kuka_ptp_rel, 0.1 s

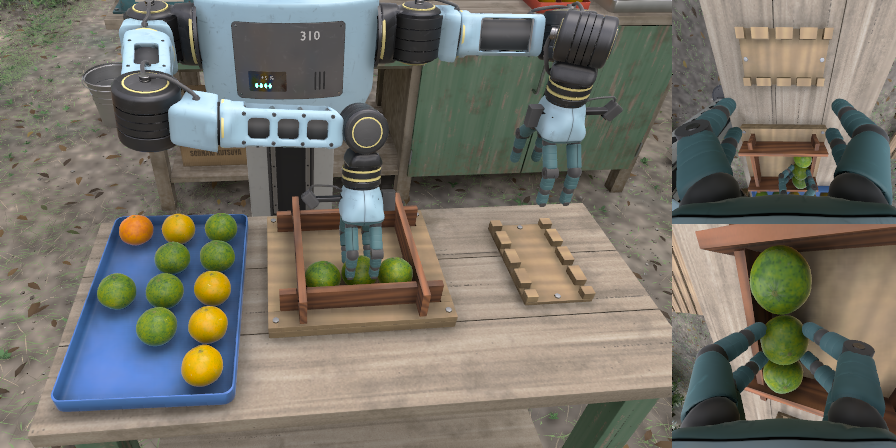R joints 90 -1 -95 92 -109 86 94, 434 100 75, 33 -1 -95, -95 0 -33, 36, tips 19 -25 130, 19 26 131, -19 27 131, -19 -26 131. L joints 95 86 -75 115 -81 108 31, 380 389 200, 0 0 -100, 100 1 0, 100, tips 19 58 131, 19 -58 131, -19 -58 131, -19 58 131. Torso joints 643. Base. Camera 1055 -17 692, -76 9 -65, 10 99 3

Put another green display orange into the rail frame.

R: GRIP(20.8)
L: GRIP(99.3)
